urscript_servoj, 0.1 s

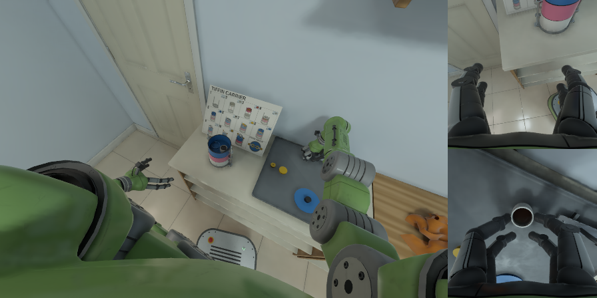R joints 17 44 28 7 29 -95 94, 637 -368 32, 0 0 -100, 13 -99 0, 34, tips 19 -24 147, 18 25 146, -18 18 145, -18 -20 145. L joints 73 -54 70 88 93 -126 44, 329 374 134, 69 -24 -68, -44 -89 -13, 126, tips 18 74 147, 18 -74 147, -18 -74 147, -18 74 147. Torso joints 750. Base. Camera 103 15 765, 55 12 -83, 21 -98 0
servoj([0.2979, 0.7741, 0.4819, 0.1240, 0.4980, -1.6506, 1.6358]) # right
rq_move(187) # right
set_thumb([0.019, -0.024, 0.147]) # right
set_index([0.018, 0.025, 0.146]) # right
set_middle([-0.018, 0.018, 0.145]) # right
set_ring([-0.018, -0.020, 0.145]) # right
servoj([1.2681, -0.9430, 1.2222, 1.5398, 1.6207, -2.2050, 0.7641]) # left
rq_move(0) # left
set_thumb([0.018, 0.074, 0.147]) # left
set_index([0.018, -0.074, 0.147]) # left
set_middle([-0.018, -0.074, 0.147]) # left
set_ring([-0.018, 0.074, 0.147]) # left
set_torso([0.750])
set_base([0.000, 0.000, 0.0000])

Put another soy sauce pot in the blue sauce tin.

servoj([0.2989, 0.7751, 0.4860, 0.1222, 0.4997, -1.6549, 1.6367]) # right
rq_move(216) # right
set_thumb([0.019, -0.022, 0.147]) # right
set_index([0.018, 0.022, 0.147]) # right
set_middle([-0.018, 0.021, 0.146]) # right
set_ring([-0.018, -0.024, 0.146]) # right
set_base([0.000, 0.000, 0.0002])
